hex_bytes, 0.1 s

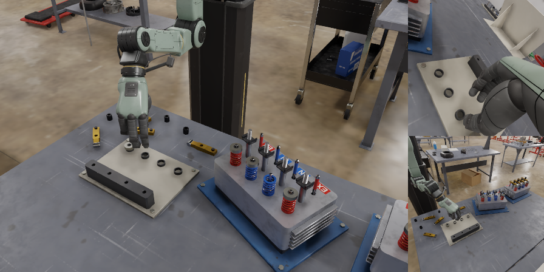R -175 619 807, 0 100 -1, -3 -1 -100, 35, tips 19 29 149, 31 84 150, 8 83 150, -13 48 80. Base. Camera 703, 0 61 79, 100 1 0

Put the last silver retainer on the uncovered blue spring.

74D78E8647FC80B82FB1A800800800800800800800800800800800800800800800
